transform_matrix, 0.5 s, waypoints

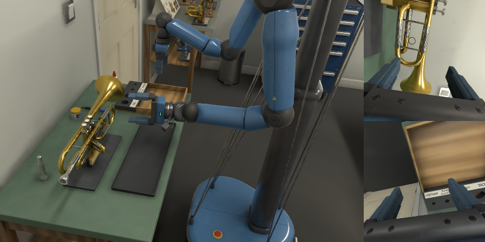R 486 -227 142, 0 0 -100, 0 100 0, 94. L 493 198 165, 98 18 0, 0 0 100, 94. Base. Camera 155 1152 826, 12 -81 -57, -98 -20 7
right matrix: -1.000 0.000 0.000 0.486 0.000 1.000 0.000 -0.227 0.000 0.000 -1.000 0.142; gripper: 0.094
left matrix: -0.184 -0.004 0.983 0.493 0.983 -0.001 0.184 0.198 0.000 1.000 0.004 0.165; gripper: 0.094
base: 0.000 0.000 0.000

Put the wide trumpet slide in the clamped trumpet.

done
